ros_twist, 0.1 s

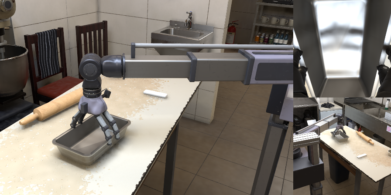R 522 -682 831, 0 0 -100, 0 100 0, 126, tips 18 -78 143, 18 85 139, -18 77 144, -18 -79 143. Camera 1195 -129 1380, -80 -42 -43, -48 88 4

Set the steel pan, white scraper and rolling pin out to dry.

twist: {linear: {x: 0.000, y: 0.000, z: 0.029}, angular: {x: 0.00, y: 0.00, z: 0.00}}
gripper: {position: 0.126}
thumb: {thumb_x: 0.000, thumb_y: 0.000, thumb_z: 0.000}
index: {index_x: 0.000, index_y: 0.000, index_z: 0.000}
middle: {middle_x: 0.000, middle_y: 0.000, middle_z: 0.000}
ring: {ring_x: 0.000, ring_y: 0.000, ring_z: 0.000}
